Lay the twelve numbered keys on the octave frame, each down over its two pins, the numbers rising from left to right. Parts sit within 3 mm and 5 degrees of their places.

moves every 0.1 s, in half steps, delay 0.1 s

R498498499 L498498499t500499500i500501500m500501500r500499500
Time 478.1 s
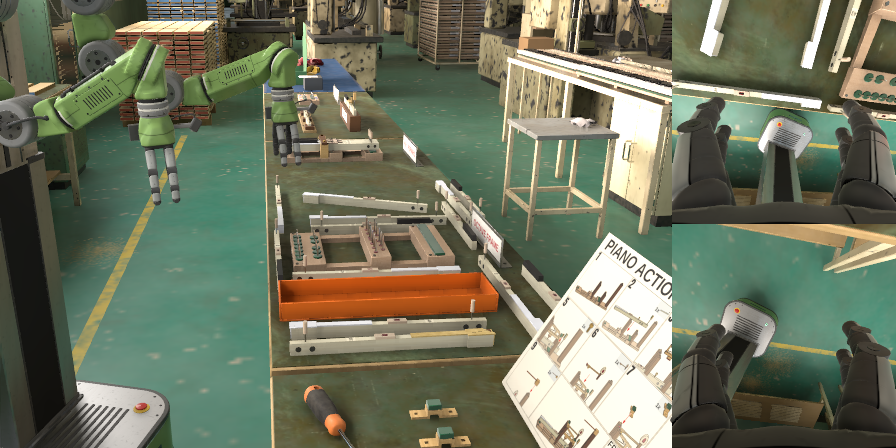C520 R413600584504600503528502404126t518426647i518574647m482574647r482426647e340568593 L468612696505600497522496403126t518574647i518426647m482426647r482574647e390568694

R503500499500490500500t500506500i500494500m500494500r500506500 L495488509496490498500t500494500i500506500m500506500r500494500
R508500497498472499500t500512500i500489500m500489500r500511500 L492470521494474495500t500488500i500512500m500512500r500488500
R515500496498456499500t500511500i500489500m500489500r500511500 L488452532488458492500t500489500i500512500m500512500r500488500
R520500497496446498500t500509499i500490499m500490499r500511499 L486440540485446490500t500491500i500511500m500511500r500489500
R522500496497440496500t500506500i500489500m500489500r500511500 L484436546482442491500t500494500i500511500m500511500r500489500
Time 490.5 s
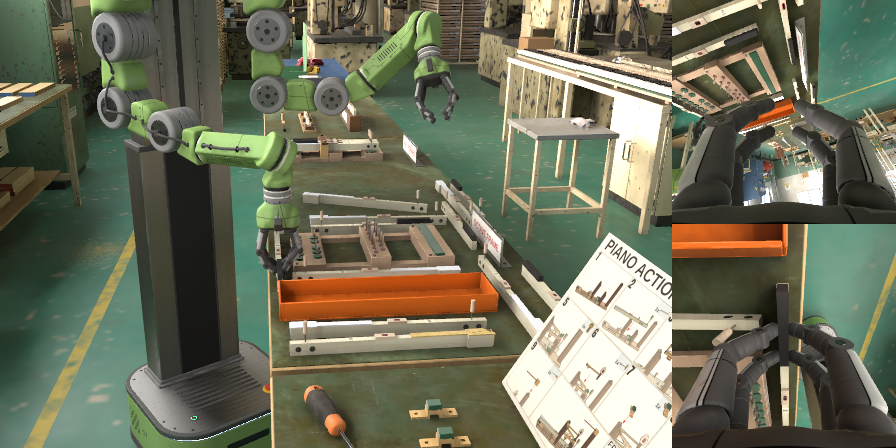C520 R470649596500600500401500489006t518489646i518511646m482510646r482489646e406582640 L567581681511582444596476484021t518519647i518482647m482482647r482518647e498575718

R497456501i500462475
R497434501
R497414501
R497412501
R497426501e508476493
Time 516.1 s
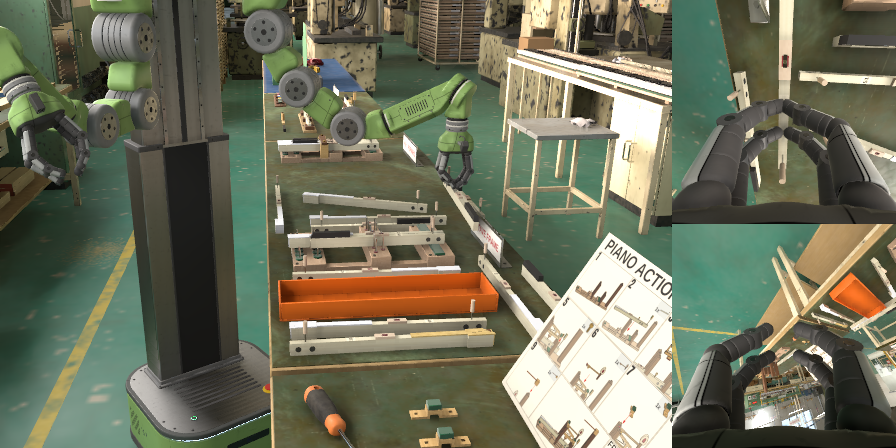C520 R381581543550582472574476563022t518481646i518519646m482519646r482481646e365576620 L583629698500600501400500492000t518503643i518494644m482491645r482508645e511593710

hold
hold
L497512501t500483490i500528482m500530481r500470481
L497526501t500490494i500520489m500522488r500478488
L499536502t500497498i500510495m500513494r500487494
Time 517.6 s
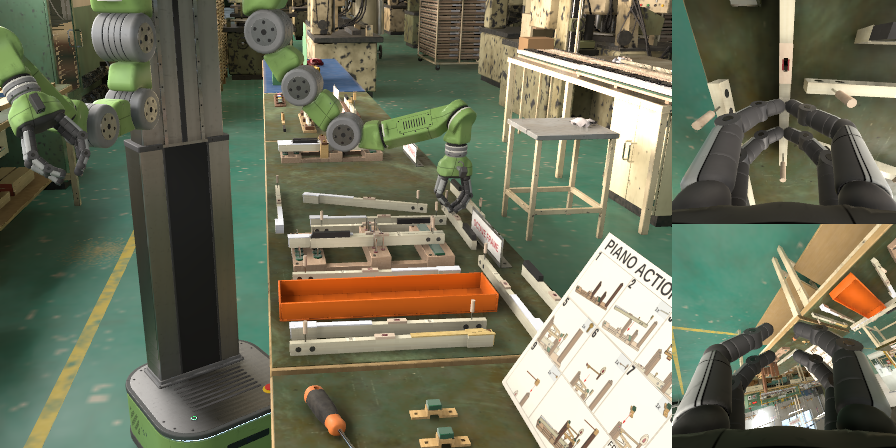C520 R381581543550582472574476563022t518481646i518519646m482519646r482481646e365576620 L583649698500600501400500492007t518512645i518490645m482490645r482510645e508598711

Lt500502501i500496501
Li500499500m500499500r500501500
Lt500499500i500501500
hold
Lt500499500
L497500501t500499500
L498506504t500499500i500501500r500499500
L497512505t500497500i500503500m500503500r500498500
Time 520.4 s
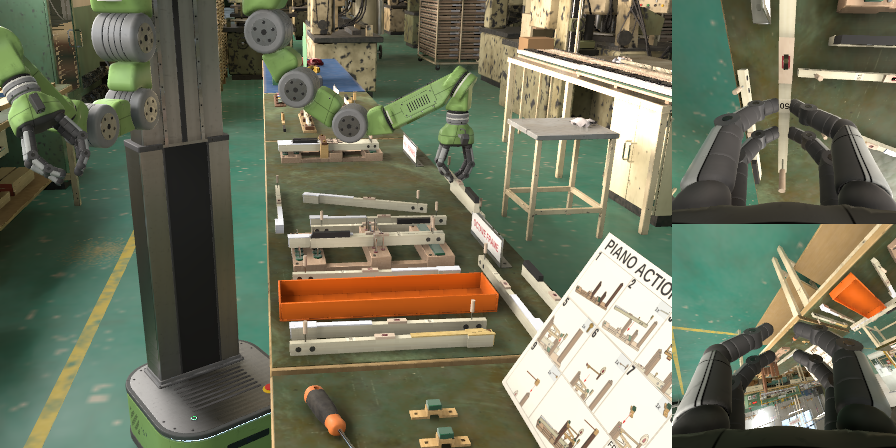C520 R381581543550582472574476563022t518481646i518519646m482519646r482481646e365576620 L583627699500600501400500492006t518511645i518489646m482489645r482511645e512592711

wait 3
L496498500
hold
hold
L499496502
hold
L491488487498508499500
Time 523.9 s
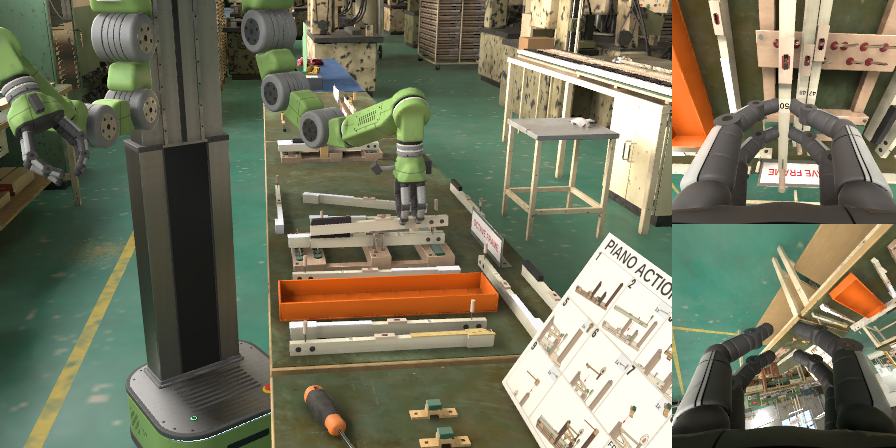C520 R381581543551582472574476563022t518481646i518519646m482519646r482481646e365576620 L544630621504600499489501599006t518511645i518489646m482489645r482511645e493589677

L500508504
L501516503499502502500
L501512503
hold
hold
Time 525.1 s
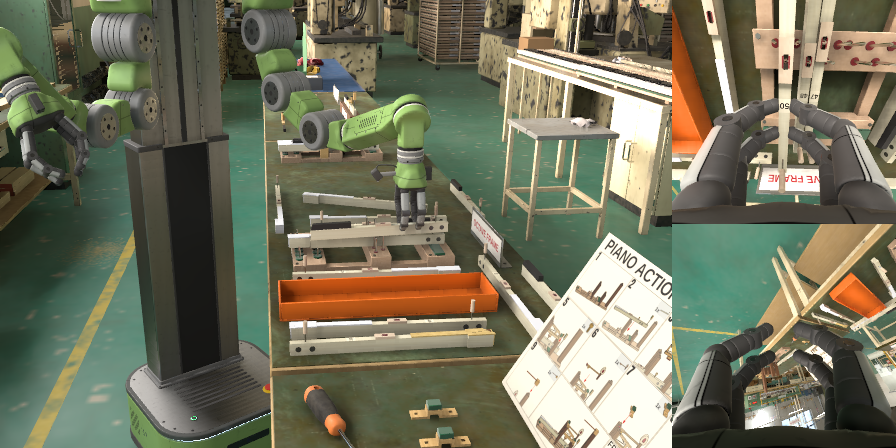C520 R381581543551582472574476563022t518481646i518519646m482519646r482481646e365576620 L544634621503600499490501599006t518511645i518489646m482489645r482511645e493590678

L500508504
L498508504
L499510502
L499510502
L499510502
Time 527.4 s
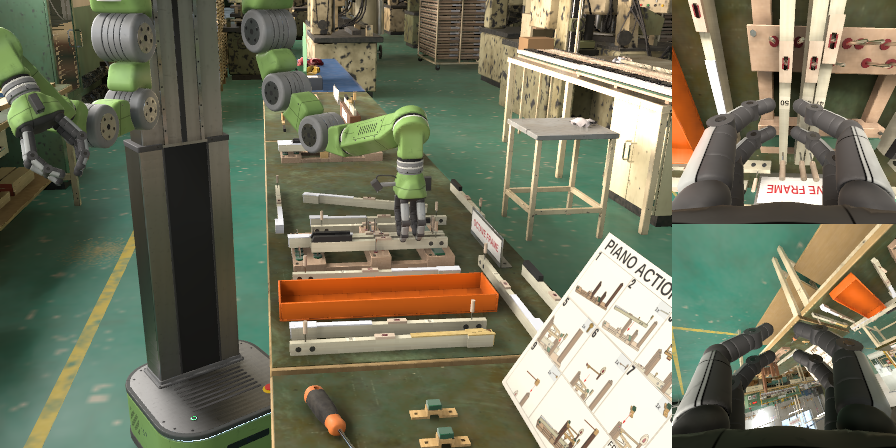C520 R381581543551582472574476563022t518481646i518519646m482519646r482481646e365576620 L544640621503600499490502599020t518518646i518482646m482482646r482518646e493592679

Li500499500
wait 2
L503462508500502500500
L507428517500506500500
L528424548500522500500
L548444583502538501500
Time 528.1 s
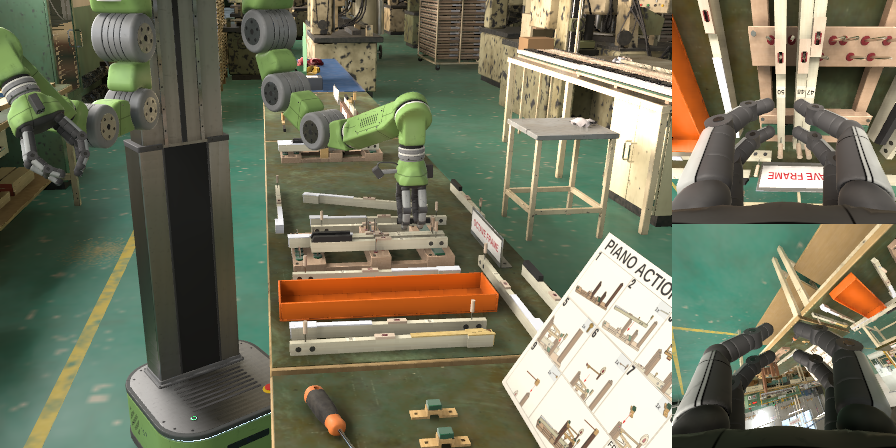C520 R381581543551582472574476563022t518481646i518519646m482519646r482481646e365576620 L546630623503600498494502600021t518518646i518481646m482482646r482519646e493590679

L563470606502548501500
L567488615502554501500
L568498617502556501500t500501500
L568498617503554499500r500499500
L568500617503554499500r500500501
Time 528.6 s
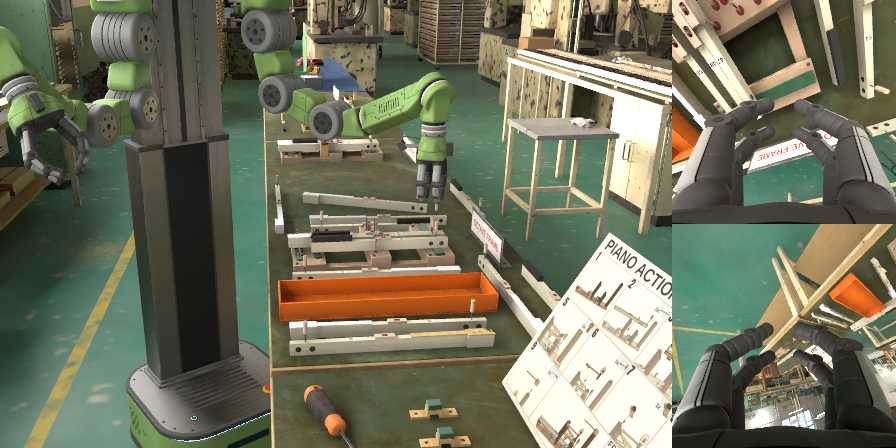C520 R381581543551582472574476563022t518481646i518519646m482519646r482481646e365576620 L562625651502600498539501592022t518519646i518481646m482482646r482519646e499586691

L567500615503556499500r500500501
L567498615503556499500t500499500r500501500
L567498617502556501500r500500499
L567500617502554501500
L568498617503554499500
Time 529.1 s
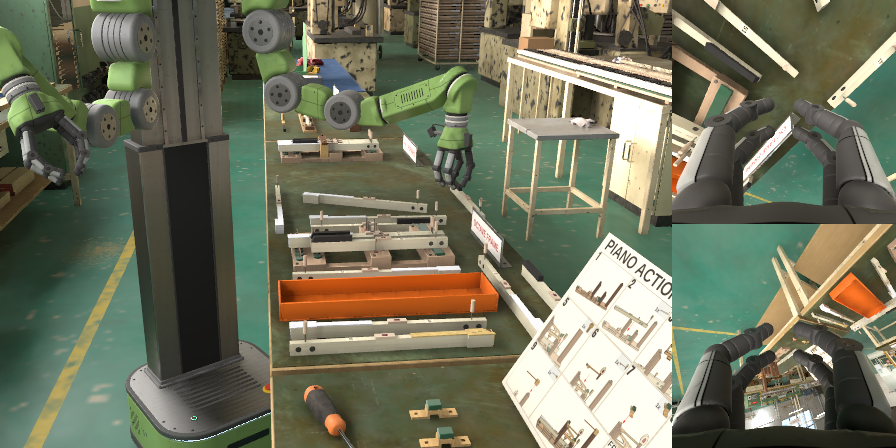C520 R381581543551582472574476563022t518481646i518519646m482519646r482481646e365576620 L581625682500600499579501561021t518518646i518481646m482482646r482519647e507582703

L567498615501556498500
L567502612501556498500
L559522604501550498500
L550544588501540498500
L529558553501526498500
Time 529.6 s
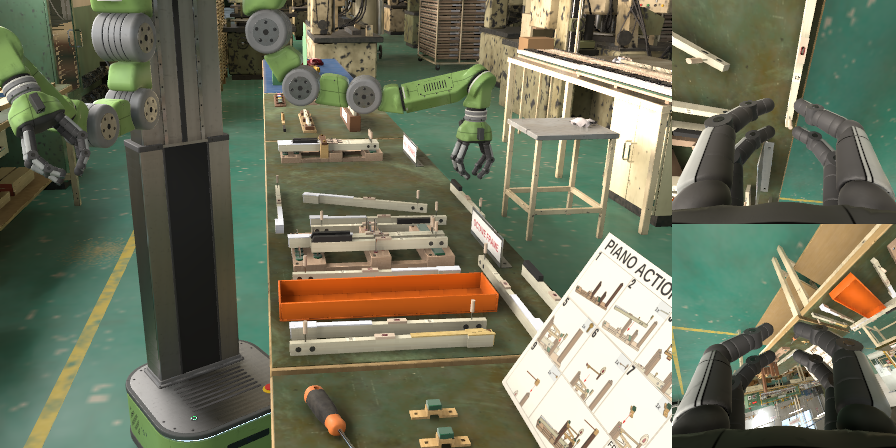C520 R381581544551582472574476563022t518481646i518519646m482519646r482481646e365576620 L598629711499600499598501518021t518518646i518481646m482482646r482519646e520573715

L511556519
L499536502
L497510496
hold
hold
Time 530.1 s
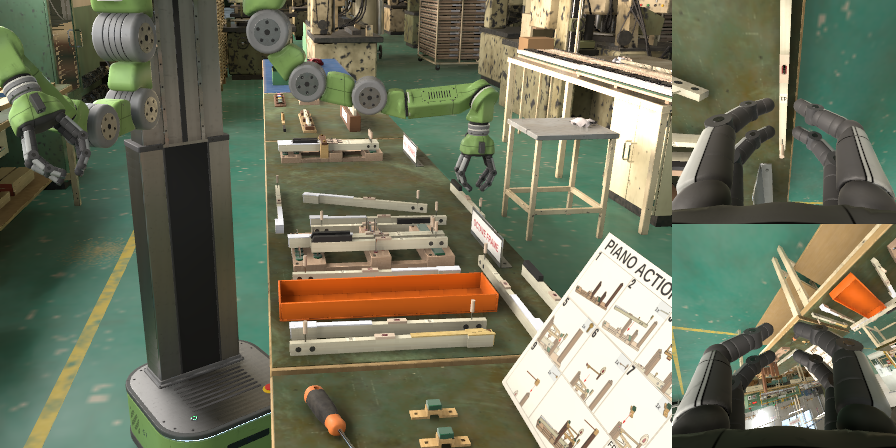C520 R381581543550582472574476563022t518481646i518519646m482519646r482481646e365576620 L601638715500600499599500510021t518518646i518481646m482482646r482519646e524574718

hold
hold
L498500499
L496498498
hold
hold
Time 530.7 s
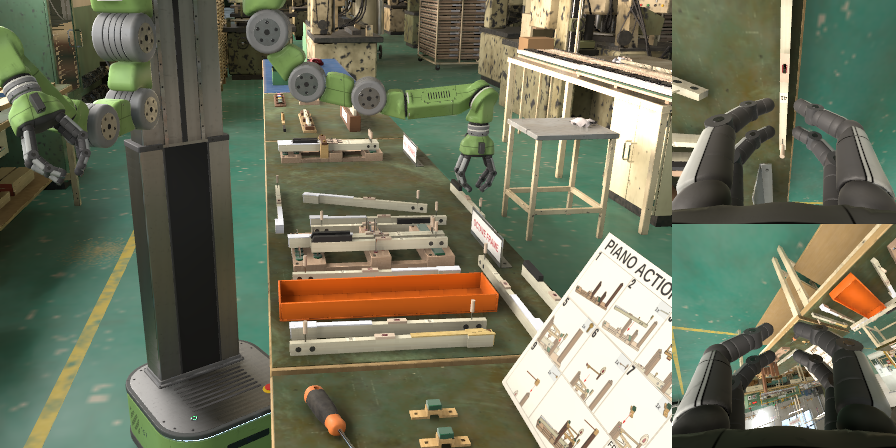C520 R381581544550582472574476563022t518481646i518519646m482519646r482481646e365576620 L601638715500600500599500510021t518518646i518481646m482482646r482519646e523575718

hold
L497514501
L497530501
L497542501
L500546500
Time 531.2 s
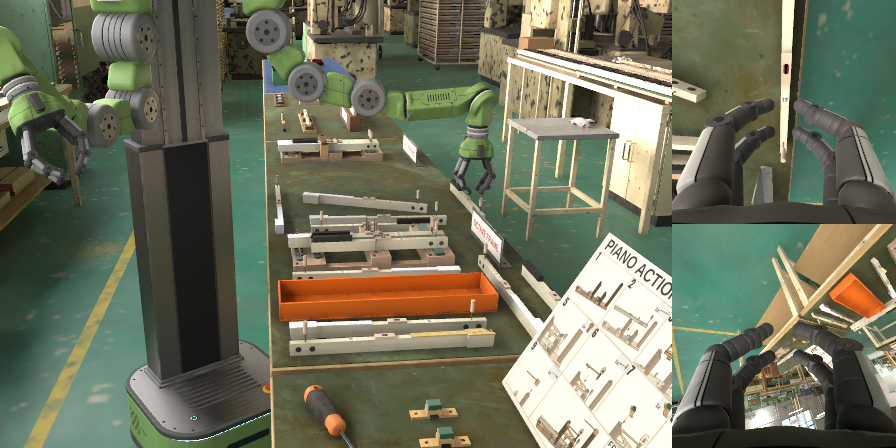C520 R381581544550582472574476563022t518481646i518519646m482519646r482481646e365576620 L600641715500600500599500510021t518518646i518481646m482482646r482519646e523576718

L497542501
L497532501t500498500i500502500m500502500r500498500
L497518501t500496500i500504500m500504500r500496500
L497508501
Lt500496500i500504500m500504500r500496500
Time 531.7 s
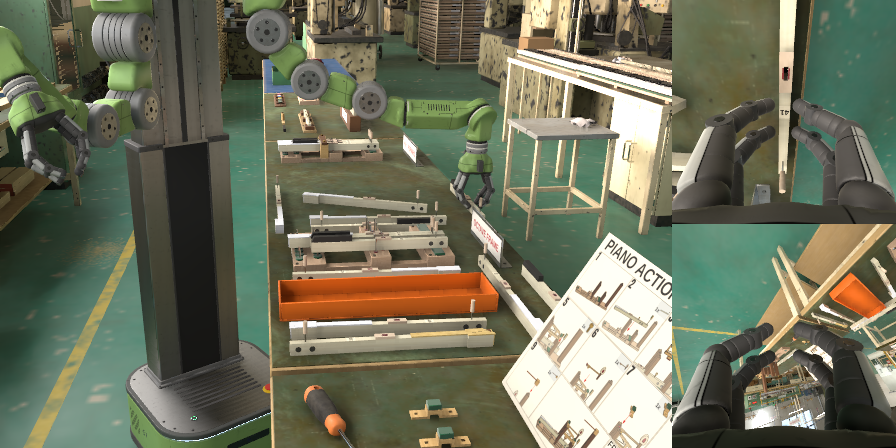C520 R381581544550582472574476563022t518481646i518519646m482519646r482481646e365576620 L600651715500600500599500510016t518515646i518483646m482484646r482516646e524578718

Lt500496500i500504500m500504500r500496500
Lt500496500i500504500m500504500r500496500
Lt500501500i500504500m500502500r500496500
Lt500496499i500507498m500507498r500494498
Lt500485492i500522489m500522489r500479489
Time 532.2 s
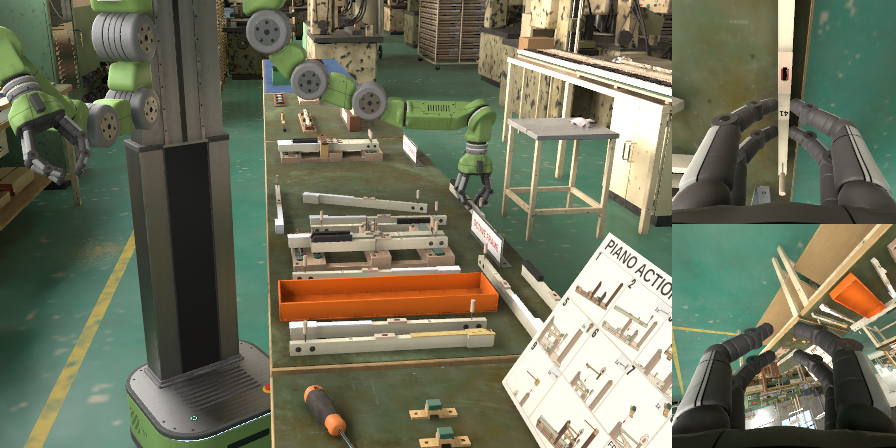C520 R381581544550582472574476563022t518481646i518519646m482519646r482481646e365576620 L600651715500600500599500510011t518513647i518487647m482487647r482513647e524578718

L499492502t500474486i500534479m500534479r500466479
L499480502t500472484i500537475m500537475r500462475
L497454501r500463476
L497432501t500474485r500464476
L498414499
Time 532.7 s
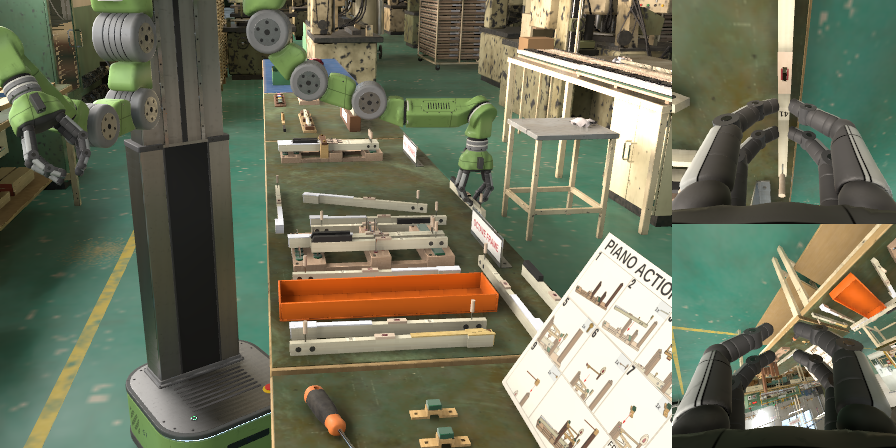C520 R381581544550582472574476563022t518481646i518519646m482519646r482481646e365576620 L600647715500600499599500510006t518510646i518489646m482489646r482511645e523578718

L497410501
L497424501
L497446501
Re501502498 L498472499e505476498
L500490500
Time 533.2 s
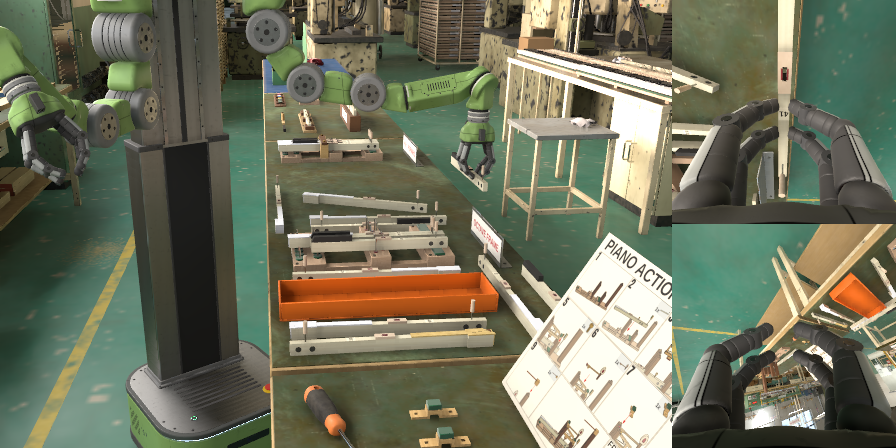C520 R381581544550582472574476563022t518481646i518519646m482519646r482481646e365576620 L600628715500600499599500511006t518510646i518489646m482489646r482511645e523572718

hold
hold
L475480478500484500500
L449468454500466500500
L428474430500452500500
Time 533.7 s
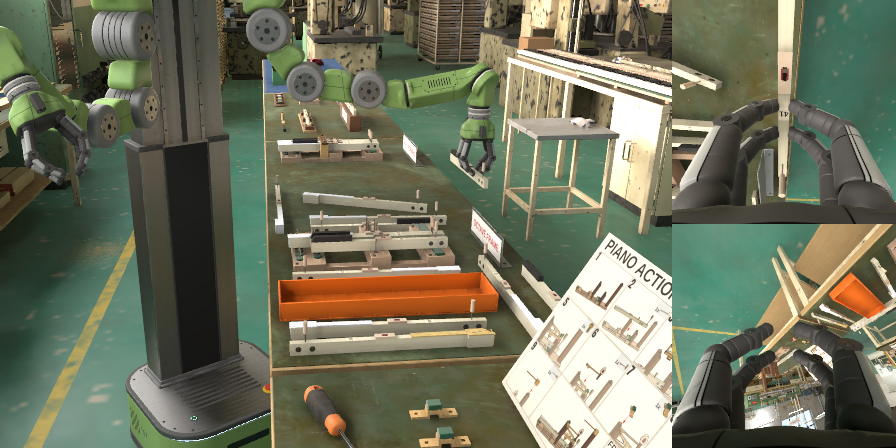C520 R381580544550582472574477563022t518481646i518519646m482519646r482481646e365576620 L598625712500600499598500518006t518510646i518489646m482489646r482511645e519572716

L415488415500442500500
L409496409500436500500
L409500409500434500500
L409500409499436502500
L409500409497436501500
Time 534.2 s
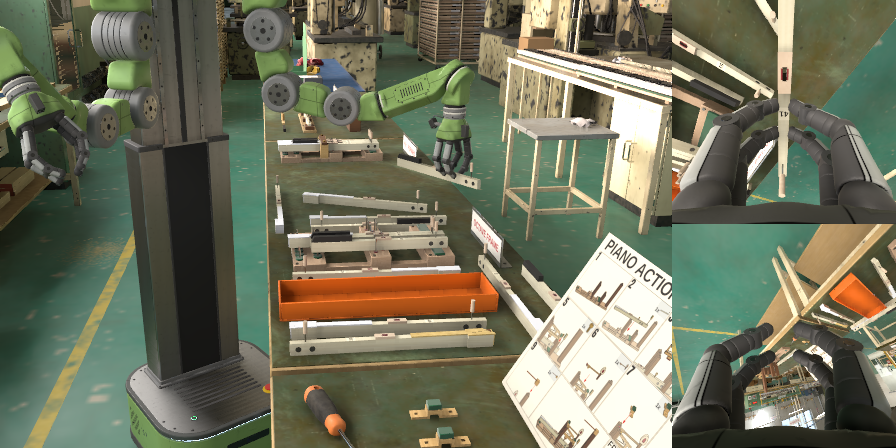C520 R381581543550582472574476563022t518481646i518519646m482519646r482481646e365576620 L578623692502600500579499562006t518510646i518489646m482489646r482511645e505582709

L409500409497434501500
L409500409499434502500
L409498409499436502500
L411500410497436501500
L413502411496436503500
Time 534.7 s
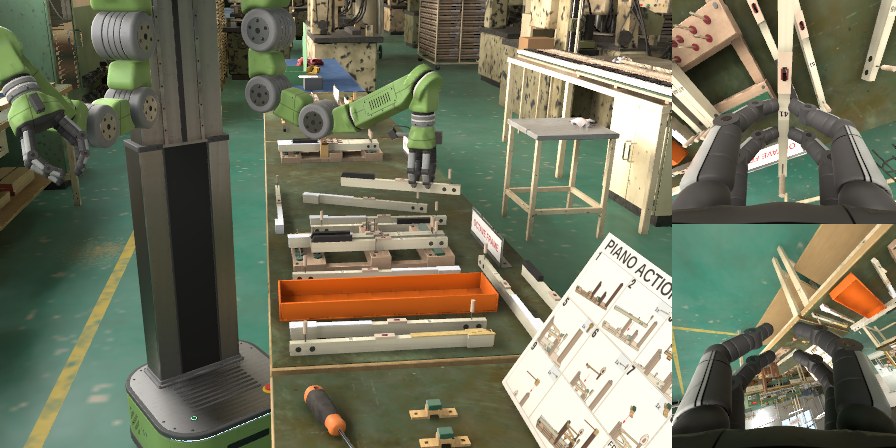C520 R381581543550582472574476563022t518481646i518519646m482519646r482481646e365576620 L555623668503600500531499595006t518510646i518489646m482489646r482511645e490589702

L418506418496442503500
L446526448497462501500
L477546479
L495536497499496502500
hold
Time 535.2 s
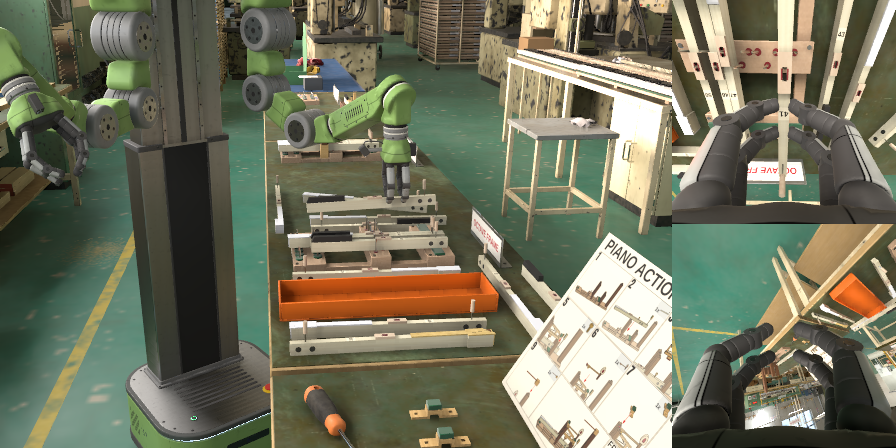C520 R380581543551582472574476563022t518481646i518519646m482519646r482481646e365576620 L538629651503600500491501600006t518510646i518489646m482489646r482511645e482596698

L501500503
hold
hold
hold
hold
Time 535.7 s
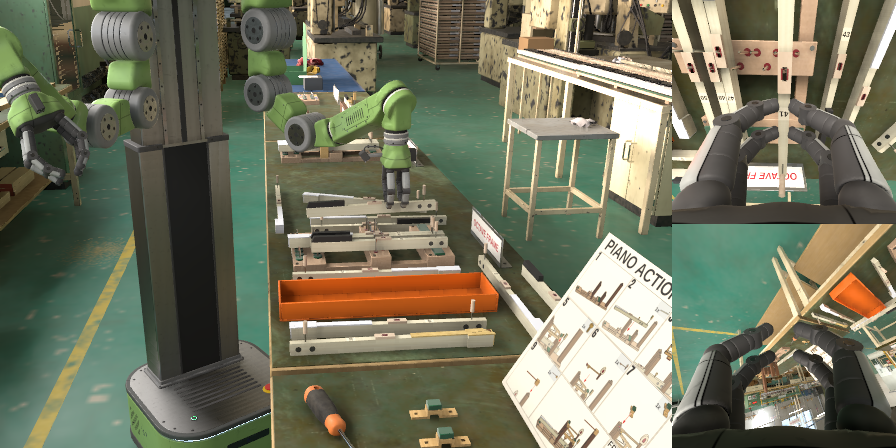C520 R381581543551582472574476563022t518481646i518519646m482519646r482481646e365576620 L538630651502600499490501600006t518510646i518489646m482489646r482511645e482596698

hold
L500500504
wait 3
L501500503
L503504504
L503508504
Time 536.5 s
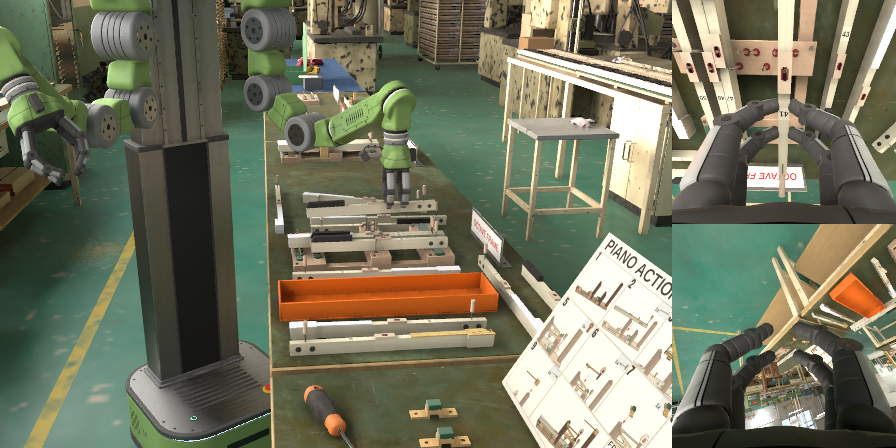C520 R381581543551582472574476563022t518481646i518519646m482519646r482481646e365576620 L539630651502600499491501600006t518510646i518489646m482489646r482511645e482596698

L501510503
L499508502e497500501
L499508502e496498503
L499508502e496498503
L498510504
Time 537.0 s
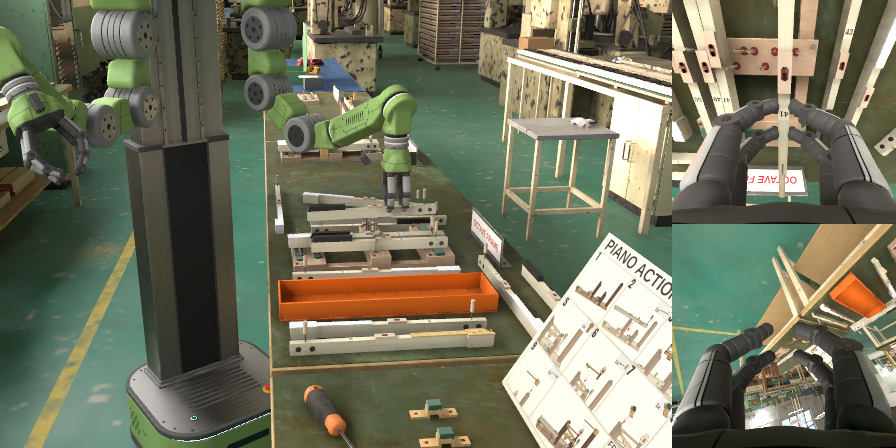C520 R381581543550582472574476563022t518481646i518519646m482519646r482481646e365576620 L539633651502600499491501600006t518510646i518489646m482489646r482511645e482597698

L499508502
L501508503
L501508503
L499510502
L499510502i500537475m500536477r500464477
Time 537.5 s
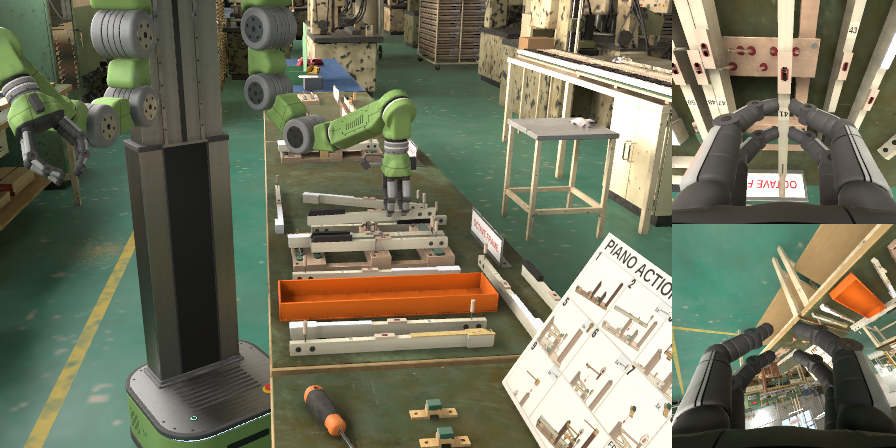C520 R381581543551582472574476563022t518481646i518519646m482519646r482481646e365576620 L539636651502600499490501600006t518510646i518489646m482489646r482511645e481598699

L499508502
L499508502
L499510502
L501510503
L501508503
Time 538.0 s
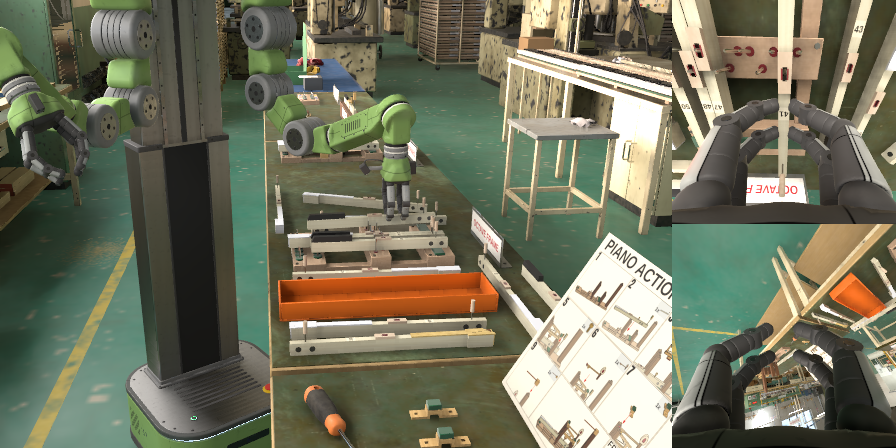C520 R381581543551582472574476563022t518481646i518519646m482519646r482481646e365576620 L539639651502600499491501600006t518510646i518489646m482489646r482511645e481599699

L498508504
L499508502499500502500
L501508503498500504500
L501508503500500504500
L501506503
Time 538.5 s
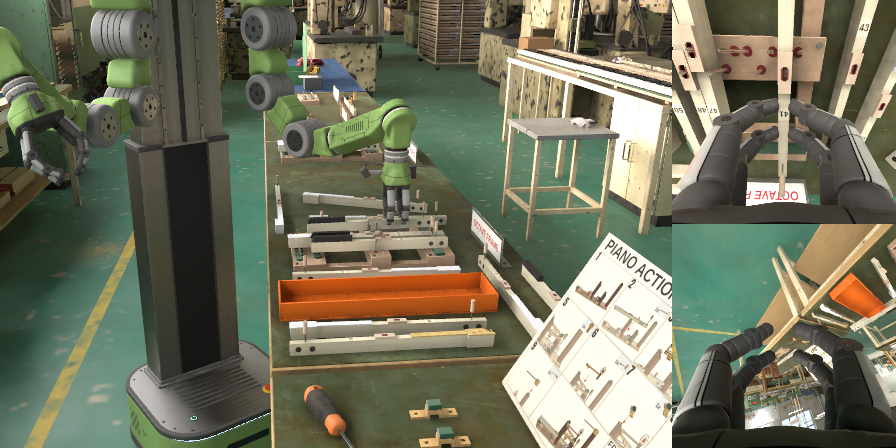C520 R381581543551582472574476563022t518481646i518519646m482519646r482481646e365576620 L539641651501600499491501600006t518510646i518489646m482489646r482511645e481600699

L501502503499500502500
L499500502
hold
hold
Lt500486494i500521490m500520491r500480491
Lt500499500i500501500m500501500r500499500
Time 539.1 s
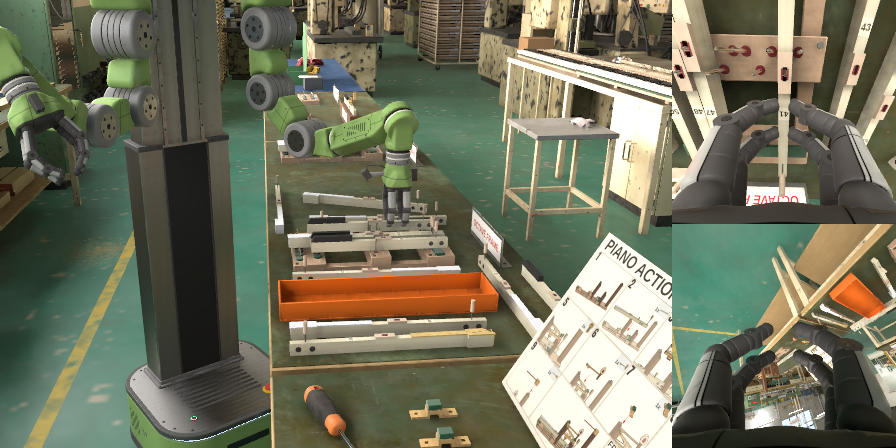C520 R381581543551582472574476563022t518481646i518519646m482519646r482481646e365576620 L539642651500600499490501600006t518510646i518489646m482489646r482511645e482600699

Lt500501500i500499500m500499500r500501500
Lt500501500i500499500m500499500r500501500
Lt500502499i500499499m500499499r500501499
Lt500502499i500498499m500498499r500502499
Lt500505500i500495500m500495500r500505500
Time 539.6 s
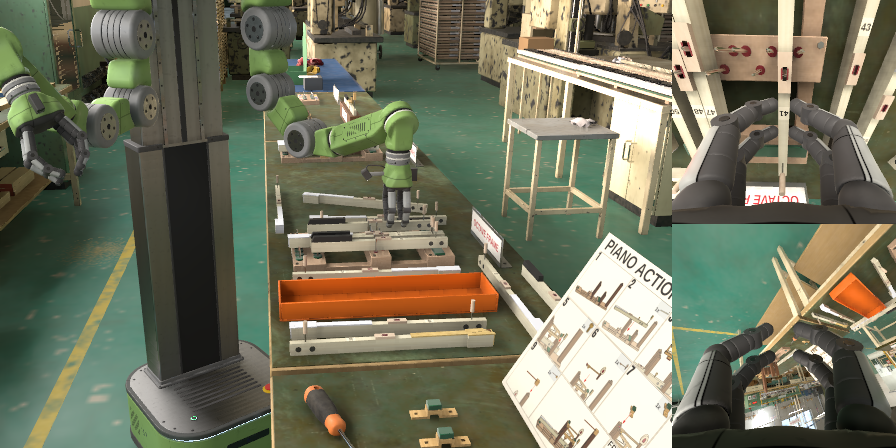C520 R381581543551582472574476563022t518481646i518519646m482519646r482481646e365576620 L539642651500600499490501600012t518513646i518486647m482486646r482513646e482600699

hold
Lr500504501
hold
Lt500501500
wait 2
L499462502500502500500
